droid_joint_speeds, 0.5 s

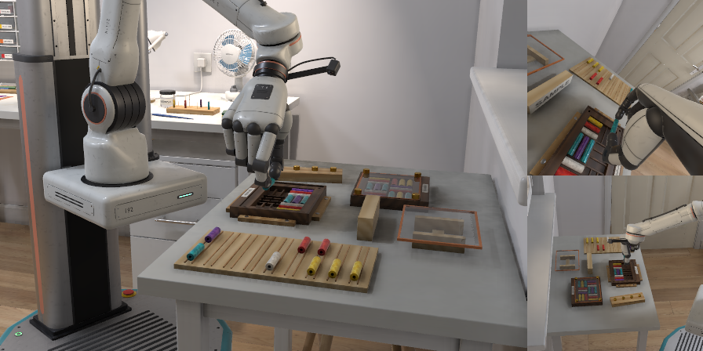R joints -13 5 115 -63 66 80, 580 -8 57, 1 -1 -100, 49 -87 1, 21, tips 24 38 155, 24 95 156, 9 64 89, -14 61 80, -31 59 72. Torso joints 313. Base. Camera 1339 -787 377, -68 68 -27, 71 71 1

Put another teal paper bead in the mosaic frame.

[-0.41, 0.00, 0.10, -0.04, 0.20, 0.31, 0.96, 0.000, 0.000, 0.000, 0.000, 0.000, 0.000, 0.000, 0.000, 0.000, 0.000, 0.000, 0.000, 0.000, 0.000, 0.000, 0.000, 0.000, 0.000, 0.000]
